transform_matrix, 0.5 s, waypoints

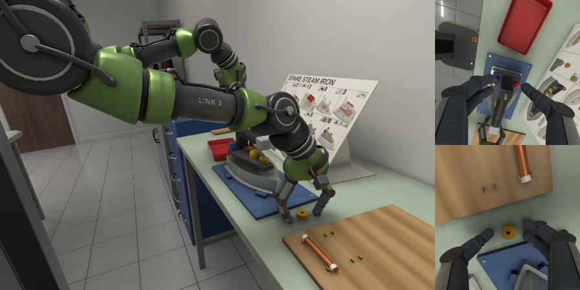R 539 -217 17, 0 0 -100, -97 25 0, 48, tips 0 -32 145, 12 33 146, -12 32 146. L 525 92 181, 0 1 -100, 98 18 0, 45, tips 0 32 146, 12 -30 147, -12 -30 147. Base. Camera 235 -558 344, 31 89 -35, 93 -35 -8
right matrix: -0.255 -0.967 -0.001 0.539 -0.967 0.255 -0.004 -0.217 0.004 0.000 -1.000 0.017; gripper: 0.048; thumb: 0.000 -0.032 0.145; index: 0.012 0.033 0.146; middle: -0.012 0.032 0.146
left matrix: -0.178 0.984 0.000 0.525 0.984 0.177 0.007 0.092 0.007 0.002 -1.000 0.181; gripper: 0.045; thumb: 0.000 0.032 0.146; index: 0.012 -0.030 0.147; middle: -0.012 -0.030 0.147
base: 0.000 0.000 0.000

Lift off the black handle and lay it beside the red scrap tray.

right matrix: -0.263 -0.965 -0.001 0.538 -0.965 0.263 -0.003 -0.219 0.003 0.000 -1.000 0.041; gripper: 0.024; thumb: 0.000 -0.018 0.142; index: 0.012 0.021 0.144; middle: -0.012 0.021 0.144
left matrix: 0.003 1.000 -0.003 0.530 1.000 -0.003 0.002 0.008 0.002 -0.003 -1.000 0.183; gripper: 0.046; index: 0.012 -0.031 0.147; middle: -0.012 -0.031 0.147
